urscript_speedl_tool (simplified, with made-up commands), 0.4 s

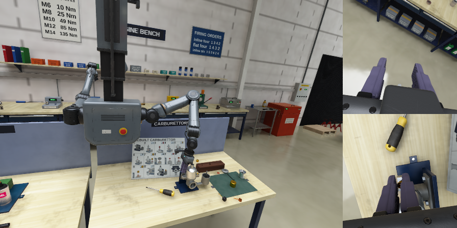R 138 664 940, -19 98 -7, -33 0 94, 10. L -806 176 1654, -37 66 65, 79 -14 59, 47. Base. Camera 841, 2 27 96, 100 -9 0

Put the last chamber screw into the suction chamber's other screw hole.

right: speedl(in_tool([-0.028, 0.002, 0.039, 0.00, 0.00, 0.00]), a=5)
right: rq_move(235)
left: speedl(in_tool([0.000, 0.000, 0.000, 0.00, 0.00, 0.00]), a=5)
left: rq_move(128)
set_base([0.000, 0.000, 0.000])
